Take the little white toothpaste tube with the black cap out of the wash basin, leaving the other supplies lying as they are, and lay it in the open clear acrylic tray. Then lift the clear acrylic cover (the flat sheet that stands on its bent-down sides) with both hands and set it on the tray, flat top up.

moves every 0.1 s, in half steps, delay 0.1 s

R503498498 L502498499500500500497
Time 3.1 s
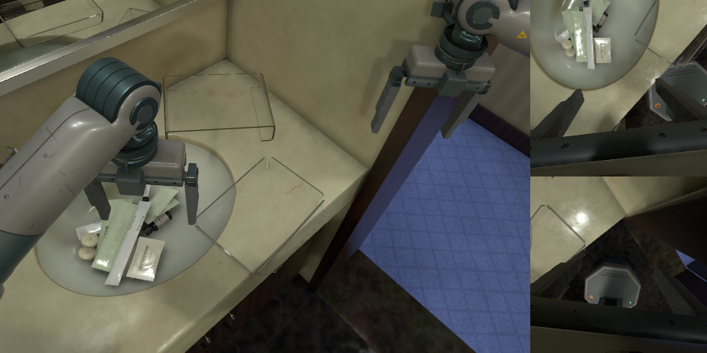C554 R586639381500600500600500500128e658587338 L469652335500600500600500500128e429614266

L500500503
L497504510501500502490
L493512523503498500500e500512516
L486520540506496501484e498524527
L478532559507494499500
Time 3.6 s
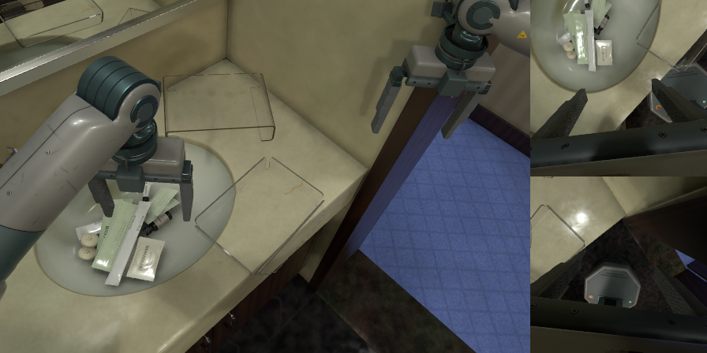C554 R586639381500600500600500499128e658587338 L468654339500600501600500501099e429616268

L470540578510494500483
L464548590511494501500
L463550598512494503483
L461552602512492503500
L461554602514492502484
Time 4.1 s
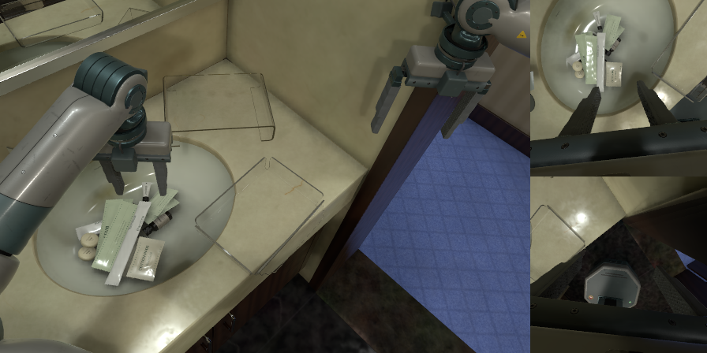C554 R586639381500600500600500500128e658587338 L460665359499600508600500506065e431617276

L460554604514492502500
L460554604514492502487
L463556598514494502500
L467562590512494503495e514526553
L473574578511494501500
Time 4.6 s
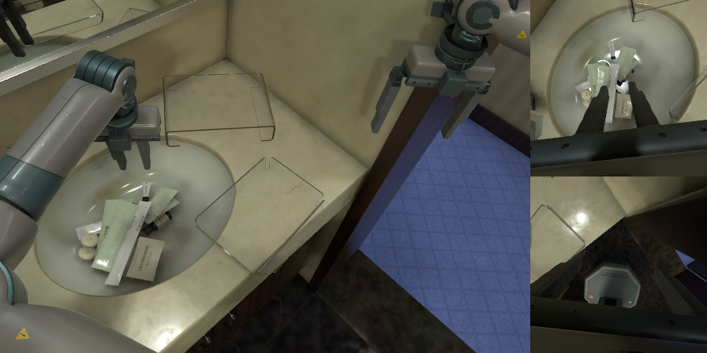C554 R586639381500600500600500500128e658587338 L452677379499599516599500511031e433618285

L478584566508496501500
L484596551507498502500
L490604539
L495610529
L497610525503500500500e512532534
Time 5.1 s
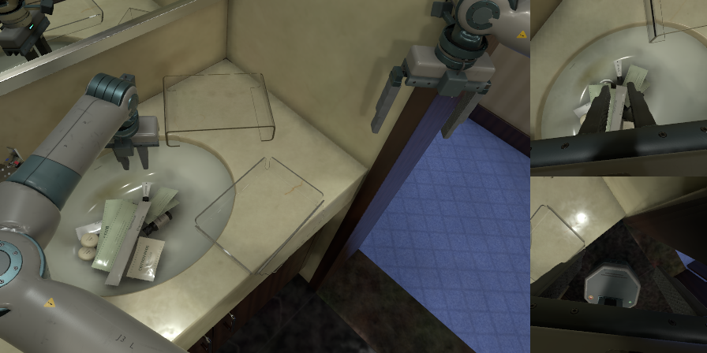C554 R586639381500600500600500500128e658587338 L447698393497598520599500513031e436625294

L499600521
L500584516
L502560512
L501540507
L500520503
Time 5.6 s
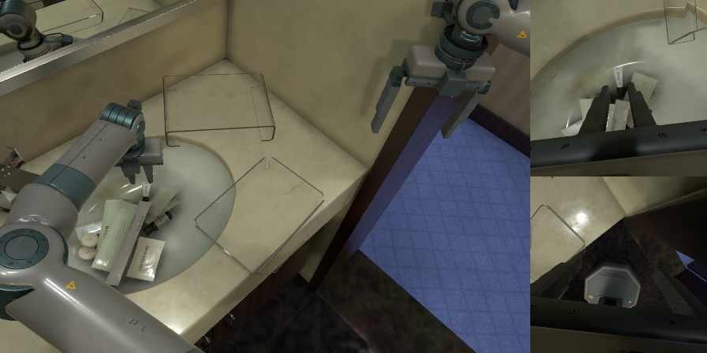C554 R586639381500600500600500500128e658587338 L447719397497598520599500513031e438632300

L500508500
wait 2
L503496498
hold
L502498499
L501508502
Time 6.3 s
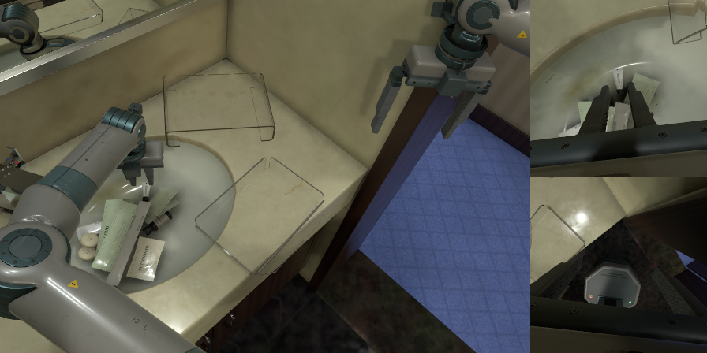C554 R586639381500600500600500500128e658587338 L447721397497598521599500513031e438633301

L501522504
L500538510
L500550513e516518530
L500556516
L498554514
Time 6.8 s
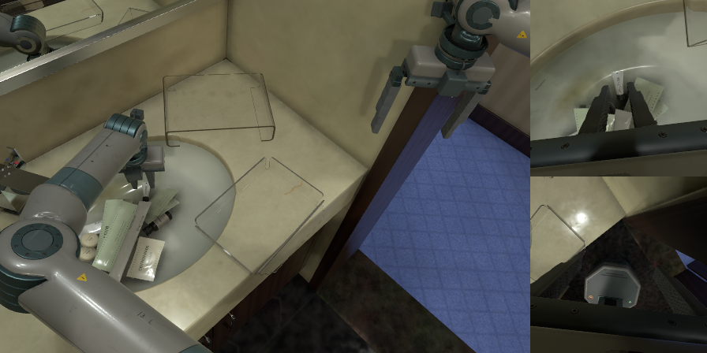C554 R586639381500600500600500500128e658587338 L446729400497598520599500513031e440635304

L500544510
L501530507
L500518503
L500510500
L502504499
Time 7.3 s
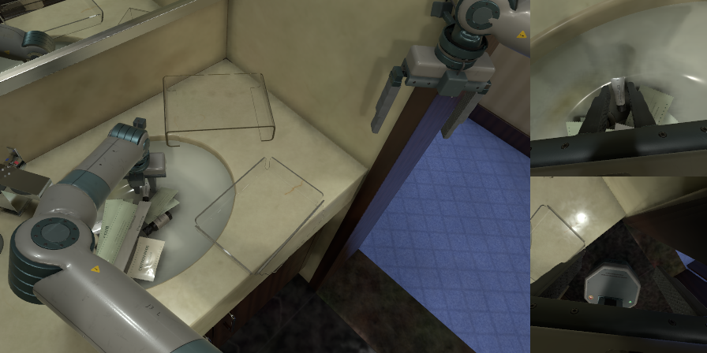C554 R586639381500600500600500500128e658587338 L446737402497598520599500513031e442640308

hold
L502498499500502500496
hold
L502498499500500500496
L502498499500500500496
hold
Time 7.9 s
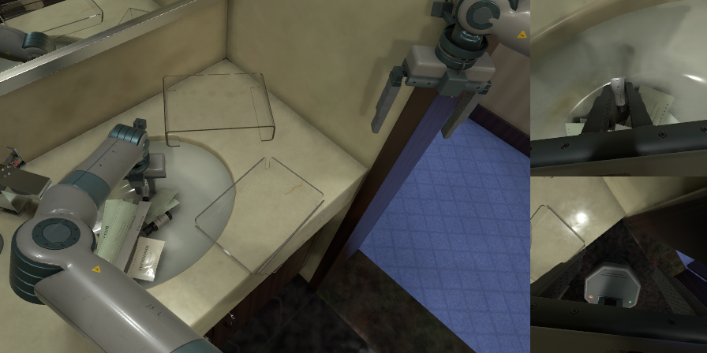C554 R586639381500600500600500499128e658587338 L446738402498598520599500512026e442640309

L502498499501500502496
hold
L502498499501500502496
L502498499500500500500
L502498499500500500496
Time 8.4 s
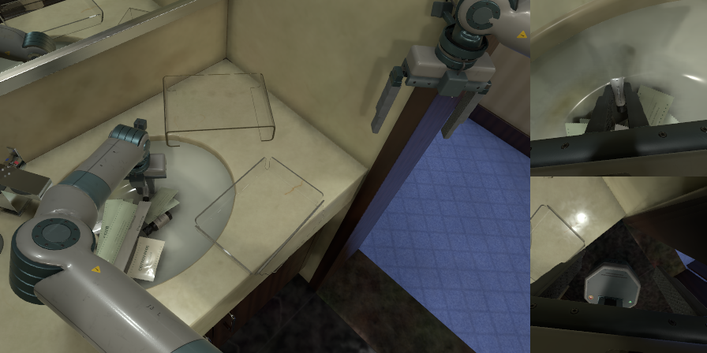C554 R586639381500600500600500500128e658587338 L446738402497598521599500512020e442640308

L499498498500500500505
hold
hold
L502498499
hold
hold
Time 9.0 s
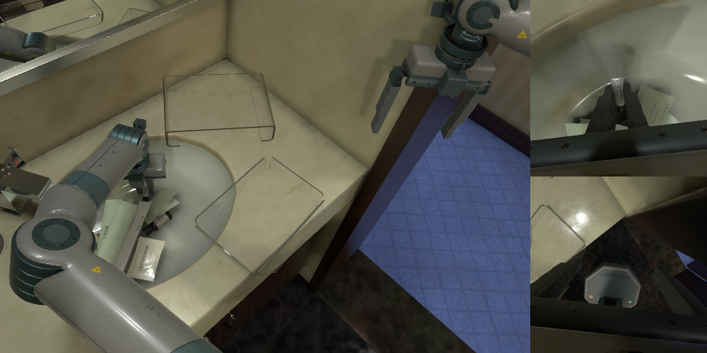C554 R586639381500600500600500500128e658587338 L446738402498598521599500512018e442640308

L502490499
L502480499
L502460499
L503444498e500474497
L508426494
L514414492
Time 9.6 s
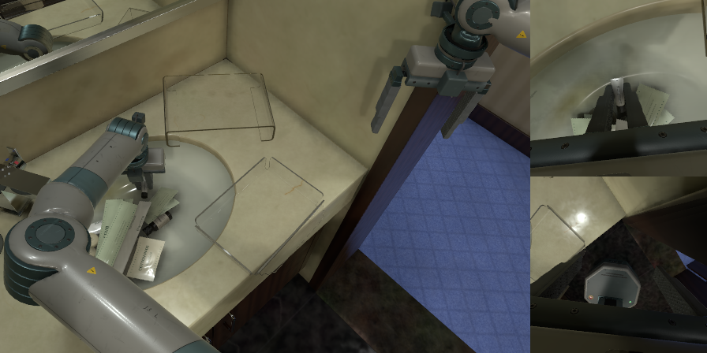C554 R586639381500600500600500500128e658587338 L446731402498598521599500512018e441638307

L524402486
L538394480
L550388476e495456481
L554384472e498452481
L560384470e502452486
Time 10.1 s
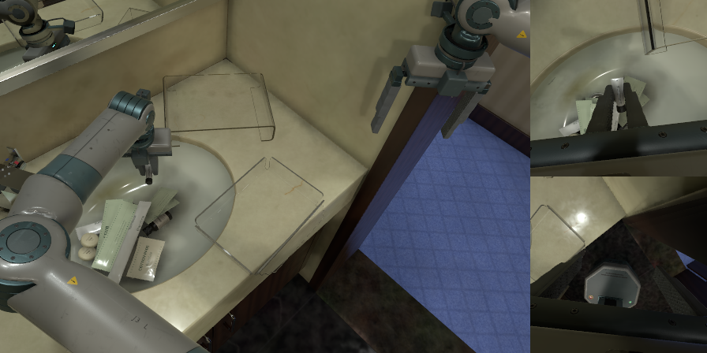C554 R586639381500600500600500500128e658587338 L453709398497598521599500512018e439629302

L563390467e503458488
L571406464e504464492
L582426458e505466493
L595452452
L608474447
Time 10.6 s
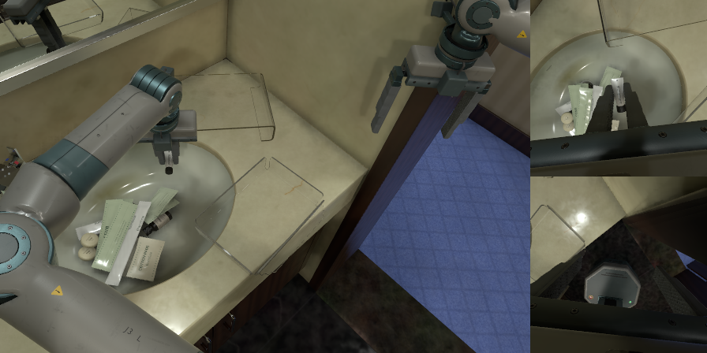C554 R586639381500600500600500500128e658587338 L469688391497598521599500512018e439619298

L616488443
L619496441
L621498440e520476522
L621500440e525472528
L615504442e529474533
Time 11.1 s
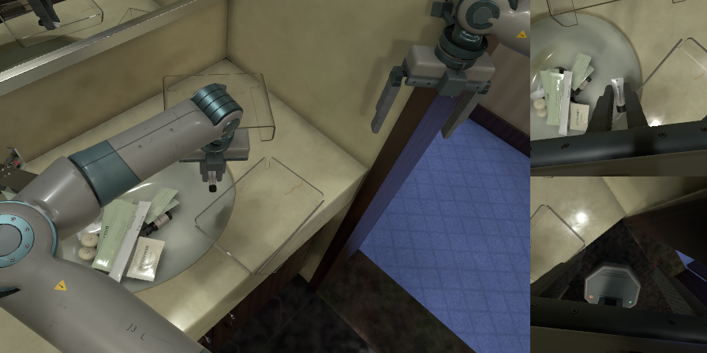C554 R586639381500600500600500500128e658587338 L497686377497598521599501513018e442613300

L607514445e533478538
L593530454
L578544460
L560554470
L544556478
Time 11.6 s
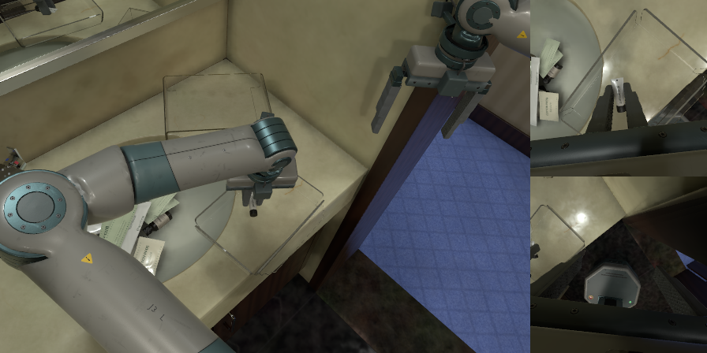C554 R586639381500600500600500500128e658587338 L516692368497598521599501513018e448610307

L527548486
L515534490
L508520494
L505510496
L503504498
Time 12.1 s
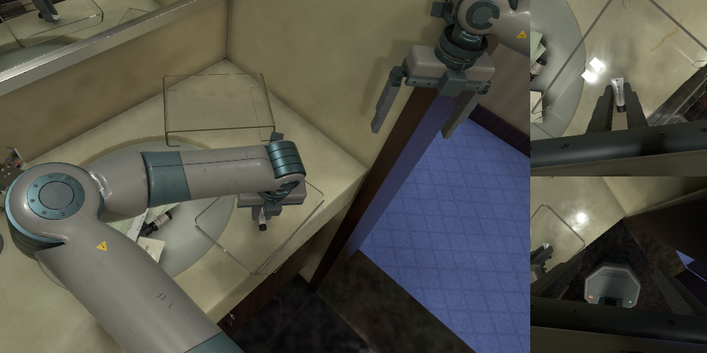C554 R586639381500600500600500500128e658587338 L520701366497598521599500512018e450614312

hold
hold
hold
L502498499
hold
L503496498
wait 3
L502498499500500500518
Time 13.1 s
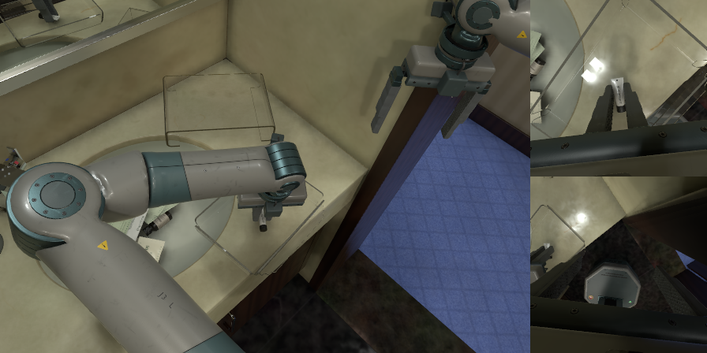C554 R586639381500600500600500500128e658587338 L521701366498598521599500512018e450614312

hold
hold
hold
hold
hold
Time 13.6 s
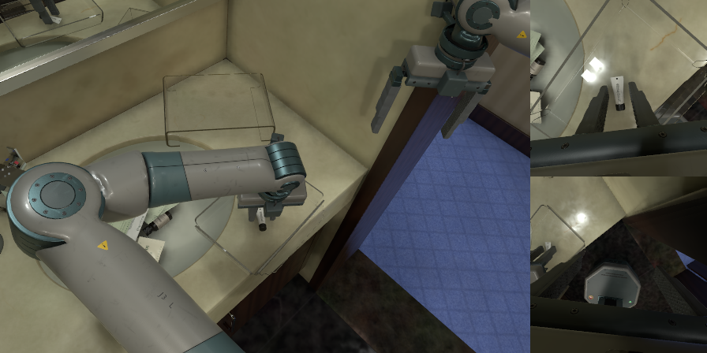C554 R586639381500600500600500500128e658587338 L521701366498598520599500512036e450614312

R502494499 L502494499
R502484499e497488502 L502482499e504480502
R502466496e497470502 L502466499e504464502
R502448496e497456502 L502448496e502450503
R502436496e496450501 L502436496e501446502
R503438498e494448502 L502436496e501446502
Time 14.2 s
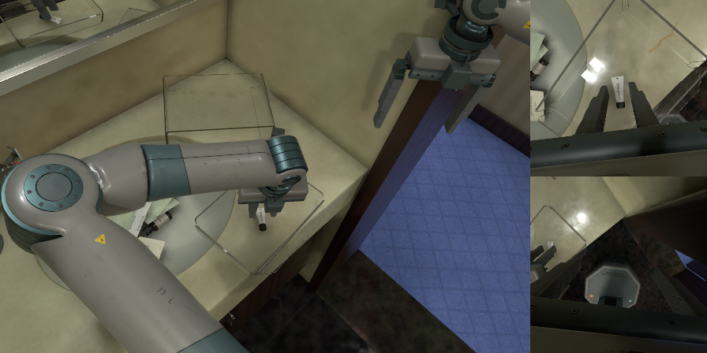C554 R586634381500600500600500500128e658582338 L521696366498598520599500512036e450609312

R503440498e496448501 L502438499e502446503
R503444498e496450501 L502444499e502448503
R502448499e497454502 L502446499e502450503
R502450499e497454502 L502450499e502452503
R502454499e498456504 L502452499e502454506
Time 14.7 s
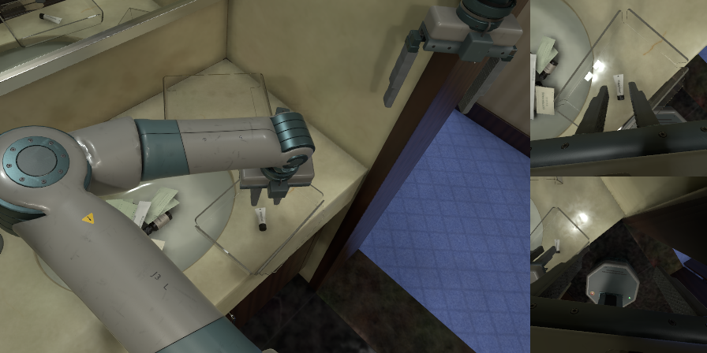C554 R586621381500600500600500500128e657569338 L521683365498598520599500512036e450596312

R503462498e499460506 L502464499e503458508
L502478499
hold
hold
hold
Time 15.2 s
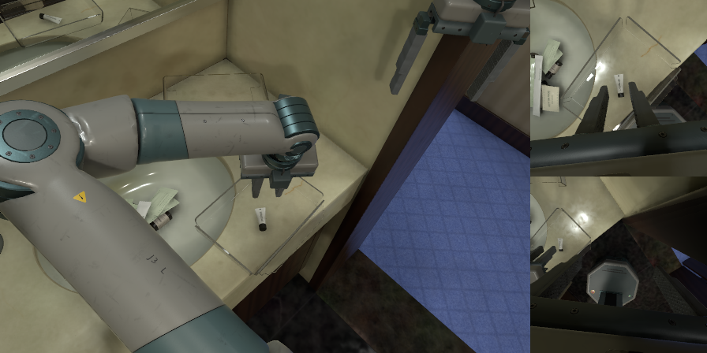C554 R586615381500600500600500500128e658562338 L521676366498598520599500512036e450588312

hold
R502496496
R499498496501498502495 L502498499502500499500
R492510493504492505500 L496498511505500493500
R483526491506484508484 L488498527510498484500
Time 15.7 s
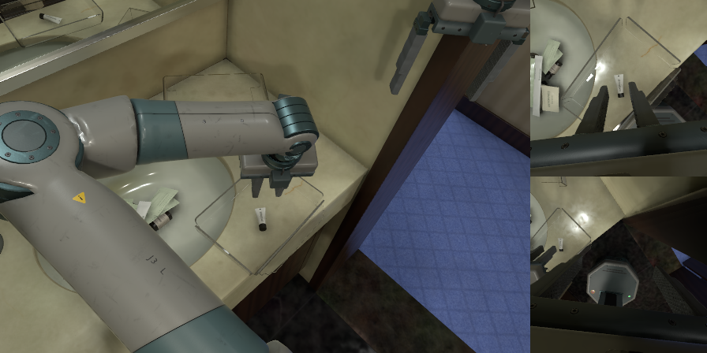C554 R585615381499600501600501501123e658562338 L520676366499598521599498512036e450589311

R463552486512468516500 L477496554521496468500
R442574482519454523486 L467494577529496454500
R428590480524444530500 L460490594535492444500
R421596481527442534484e546576532 L460488601535488439500e442574418
R419598485530442538500e543584532 L465488600533482438500
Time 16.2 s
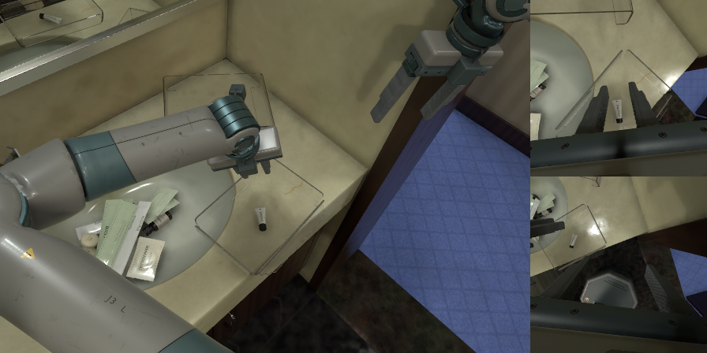C554 R574629378483598510594513531083e664569342 L514676381526589538594467513036e438600299

R418594491531444539483 L467488593531478437500
R417592502532450541500 L465492584530472438500
R413588513535456541482 L459496576528468439500
R416582529537466540500 L454502565526468443500
R419574539538476538491 L453506550523470449500
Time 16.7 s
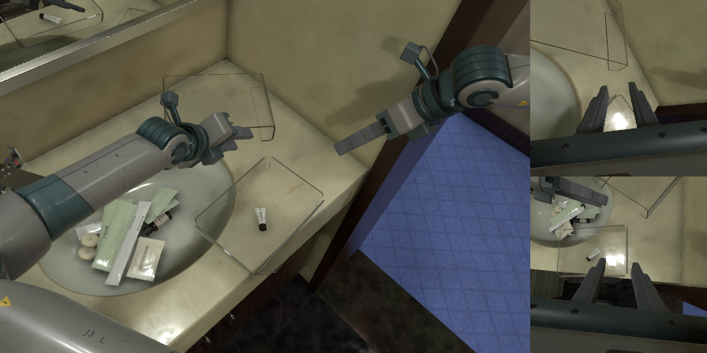C554 R555651379449584520568524569046e672590349 L506675401552558563565425516036e431614287

R432560544533486532500 L458508534517476461500
R445550544528496526500 L465508520512480473500
R456540545525502521500 L473504511511484481500
R462538548521508517500 L478504507509488485500
R466536553518514513500 L478506505507490487500
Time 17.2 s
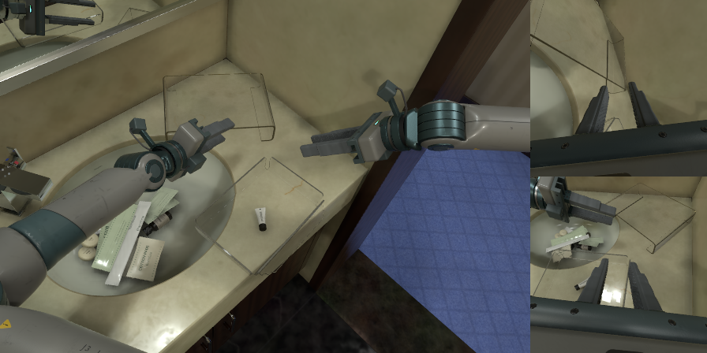C554 R540664388431565533557520579037e671611353 L497677407552537577540410515036e429625281

R465536556519520511500 L480506503506492488500
R466538557516526508500 L481504502506492488500
R471540559514534504500 L480504501506492488500
R473542560511540501500 L480506501507490489500
R478544556508544497500 L479508499507490489500
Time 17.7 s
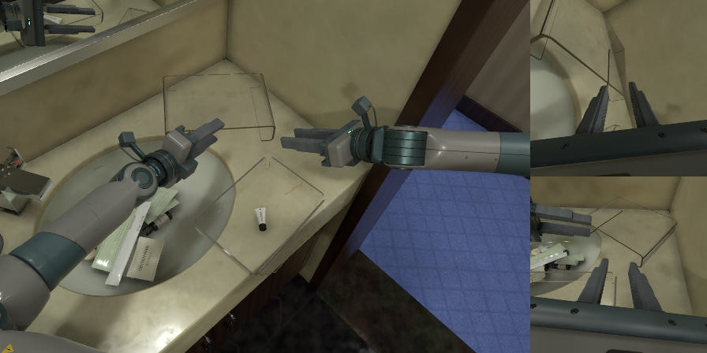C554 R533673401436556552570515570037e662628354 L492679408550528582531406514036e429636277

R483544552504548492500 L478508497508490488500
R487544548501550489500 L475510497507492487500
R492542542497550487500 L468512498509490485500
R495540535495548484500 L462512497509488485500
R498536530495546484500 L458516495510488484500
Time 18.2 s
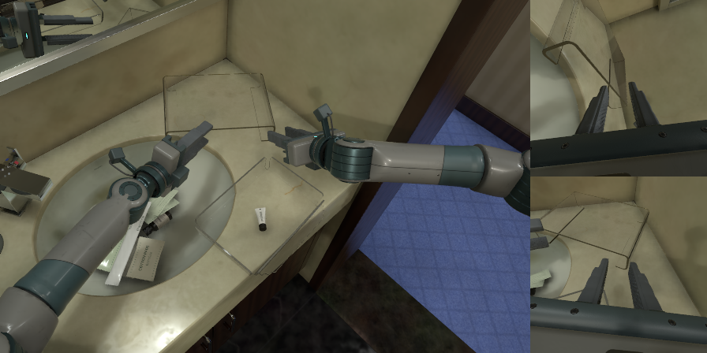C554 R528684413462559572591508541037e641637353 L485682408547519586520403511036e430650270

R499530521495540484500 L445520492514484479500
R501522514496532488500 L428528490516480475500
R503512508497520492500 L429530488514480476500e571636454
R504504502 L444522488512484483500e565610469
L471512492508492491500e544570485
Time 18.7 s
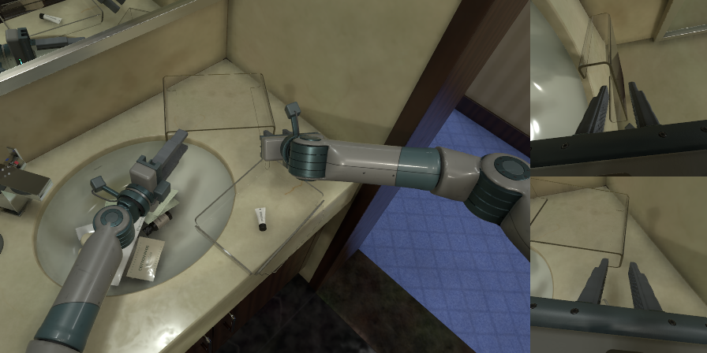C554 R528690417487564576599500517037e620637349 L471688406536502593502400502036e443680259

L488502497505496496500
L497496500
hold
hold
hold
hold
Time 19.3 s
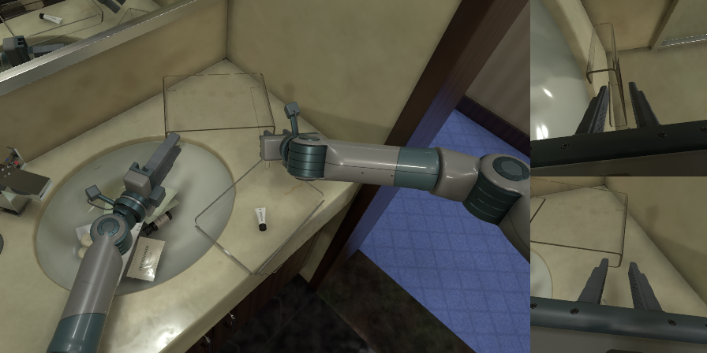C554 R528690417487564576599500517037e620638349 L469689406535500594500400500036e445684258

R503496498 L503494498
R503494498
hold
R503496498
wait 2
R503504508 L509496511
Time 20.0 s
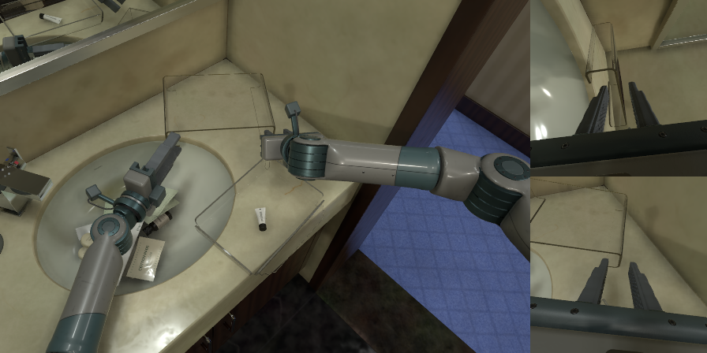C554 R528689417487564576599500517037e620637349 L469689406535500594500400500036e445684258

R504510517 L514496524e514510530
R502520529 L522496541e518512545
R500526536 L524496550
R499528537 L526496551
R497528535 L520496548
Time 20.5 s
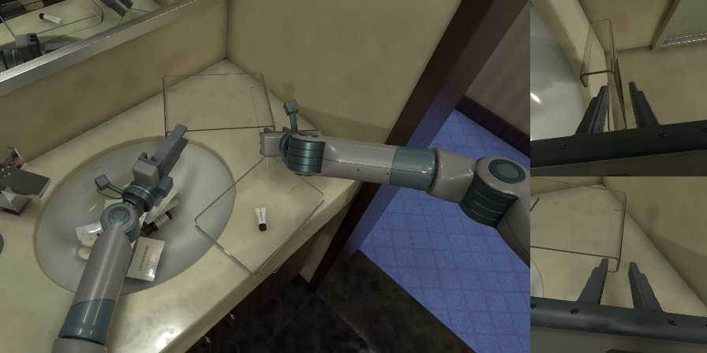C554 R528693423487564576599500517037e619639348 L473689414535500594500400500036e447685264

R498522527 L518496539
R498516520 L512498531
R499508511 L509500518
hold
R500500500
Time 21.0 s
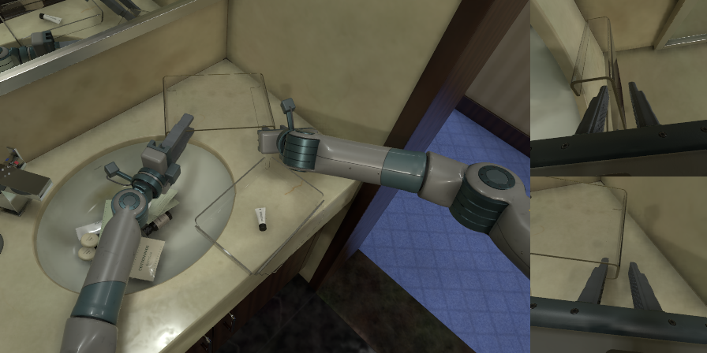C554 R527698428487564576599500517037e615641347 L475688421535500594501400500036e450685273

L503498500
R502498499500500500463 L503498500500500500464
R502498499
hold
hold
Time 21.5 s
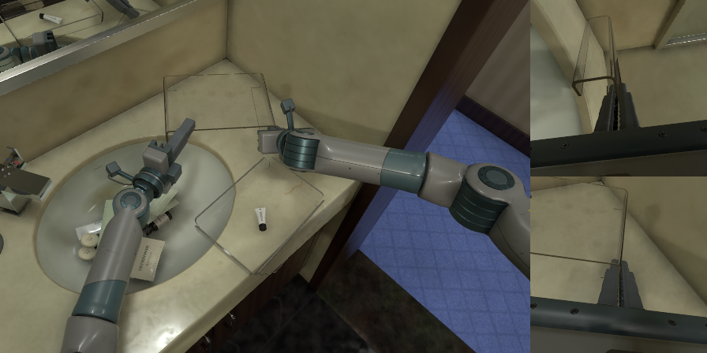C554 R527698428487564576599500517004e614641347 L476689422535500594500400500004e450685273

hold
L499494498
hold
R502496499
L500494497
hold
R504496499
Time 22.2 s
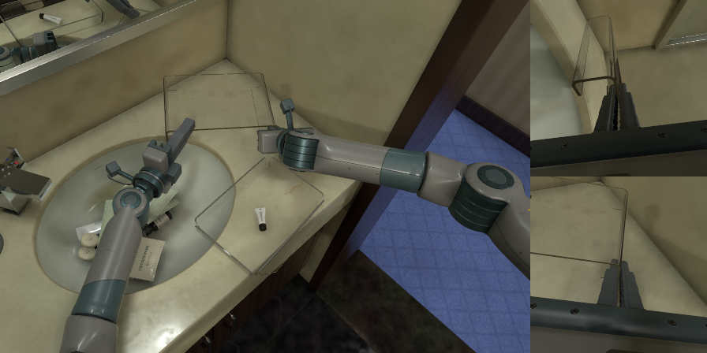C554 R527698428487564576599500517005e615641347 L476689422535500594500400500005e449685273

R504488499e495496497 L500486497e504494505
R504474499e493482498 L500472497e504480505
R503454498e493464498 L500452497e504464505
R505440496e494450499 L500436497e502454506
R505434496e494446499 L502432496e502450506
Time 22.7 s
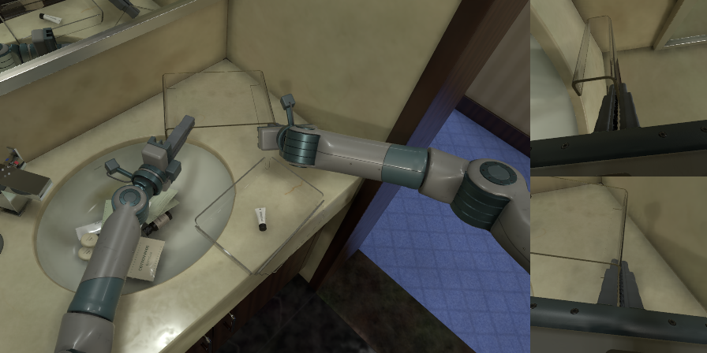C554 R527695429487565575599500517005e615638347 L475685422535501594500400501005e448681273

R504440499e493450498 L500438497e507454505
R504442499e493450498 L500440497e507456505
R504448499e492454496 L500446497e509460505
R504446499e492452496 L500444497e509460505
R504446499e492454496 L500444497e509460505
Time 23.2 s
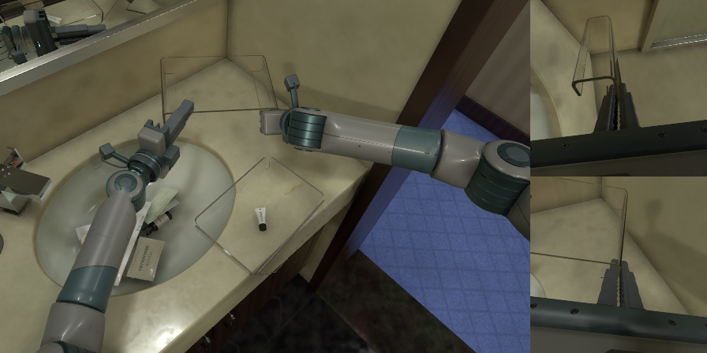C554 R527682428487565575599500517005e615626347 L476672422535501594500400501005e448668273

R504450499e492456496 L500450497e514464504
R503464498e491466495 L500462497e517476505
hold
hold
R504498499
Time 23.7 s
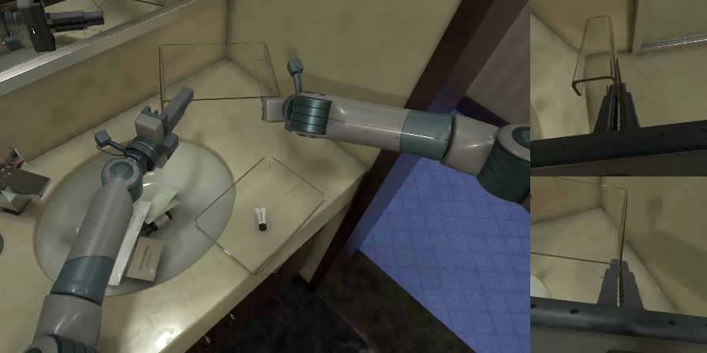C554 R527673428487565575599500517005e615616347 L476664422535501594500400501005e449659273

hold
L502492496
hold
R506494495 L504492492
R511496491503498500500 L509494485503498500500
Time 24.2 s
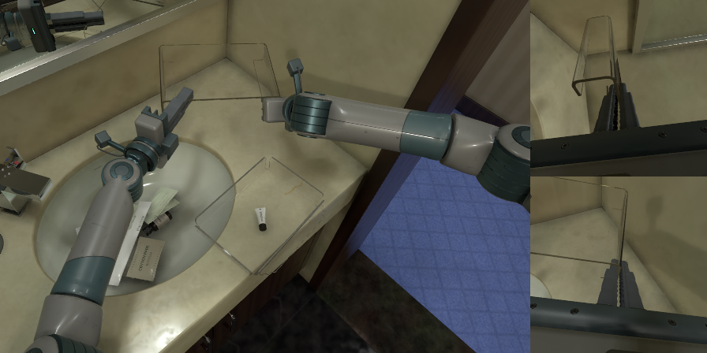C554 R527673428487565575599500517005e615616347 L476664422535501594500400501005e449659273

R516498482503494500500 L516496469503494500500
R526500469503488500500 L529498446502488499500
R535500457501484502500 L539498428500484500500
R542502446501482502500 L548500413501482502500
R544504442501480502500 L552502405501482502500e486494434
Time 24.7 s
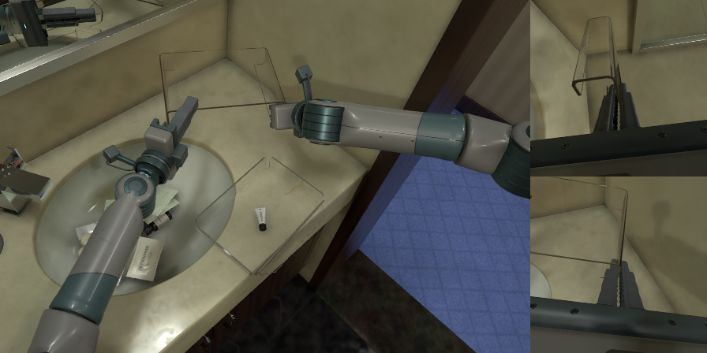C554 R531674424482564574597500524005e624617350 L480665414527501596500400501005e446658265

R544506442501478502500 L555504402501482502500
R542506444500478500500 L557504401501482502500
R540506445500478500500 L558504403501482502500
R539506443501478502500 L558506403503482500500
R538506444501478502500 L556506404503482500500
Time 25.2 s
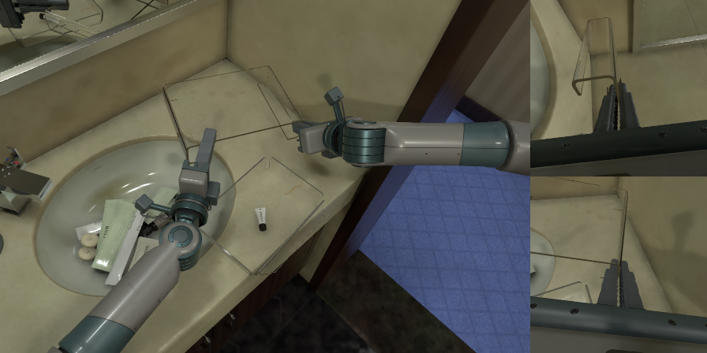C554 R540676412470565570592500540005e644617353 L491667393510501599500400501005e443657252

R536506443501478502500 L555506405503482500500
R535506444501478502500 L556504407501482502500e550556444
R534506443501478502500 L556504407501482502500
R532506444501478502500 L556504407501482502500
R532506444501478502500 L556506410503482500500
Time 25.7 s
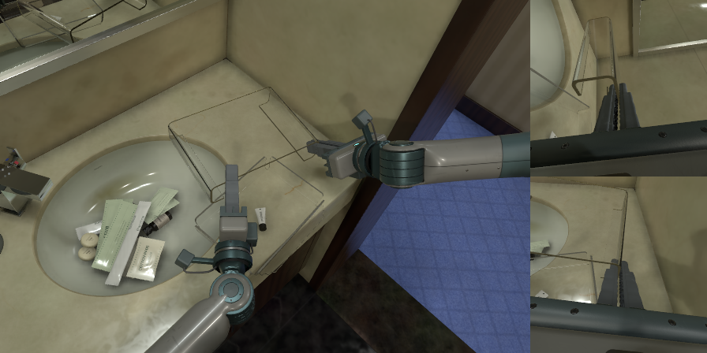C554 R548678399458564564583500555005e660618352 L503669372493501600500400501005e454669240

R530506445501478502500 L556506410503482500500
R529506444500478500500 L557506411501480502500
R526506443500478500500 L556504410501480502500
R526508446501480502500 L554506416501482502500
R523512451501482502500 L548510426501486502500
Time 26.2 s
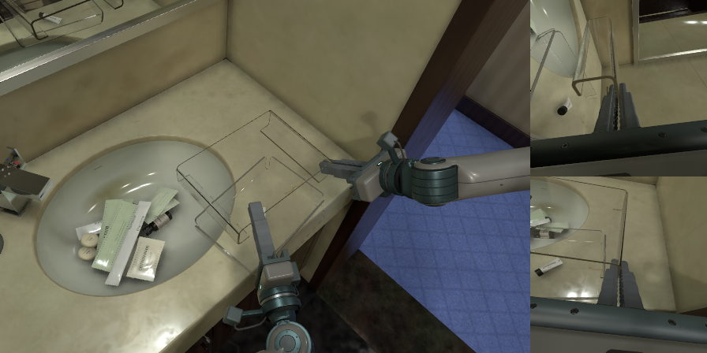C554 R554680387447565555572500570005e673617350 L515671352475501597499400501005e476684225

R517518461501486502500 L538518442501488502500
R510524474501490502500 L526524459
R506528485 L515528478501498502500
R502526493 L507524489
R500520497500500500500 L503520495
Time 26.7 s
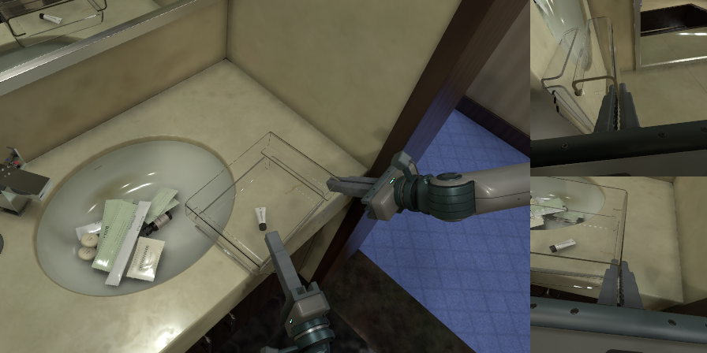C554 R558685379441564549564500577005e679620348 L523676340465501594499400501005e491688214

R500512500 L502512496
R500506500
hold
hold
hold
